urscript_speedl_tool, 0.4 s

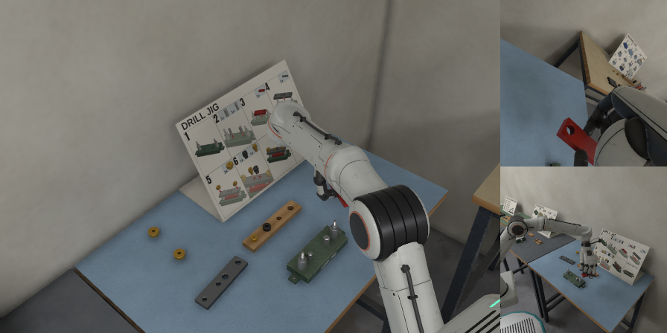R 200 965 946, 9 98 -17, 95 -4 32, 13, tips 24 42 154, 25 90 156, 9 64 89, -15 61 79, -31 60 72. Base. Camera 1082, -3 67 74, 100 4 0

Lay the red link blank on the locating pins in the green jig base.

speedl(in_tool([-0.068, -0.085, 0.009, 0.18, -0.02, 0.89]), a=5)
rq_move(255)
set_thumb([0.000, 0.000, 0.000])
set_index([0.000, 0.000, 0.000])
set_middle([0.000, 0.000, 0.000])
set_ring([0.000, 0.000, 0.000])
set_little([0.000, 0.000, 0.000])
set_base([0.000, 0.000, 0.000])
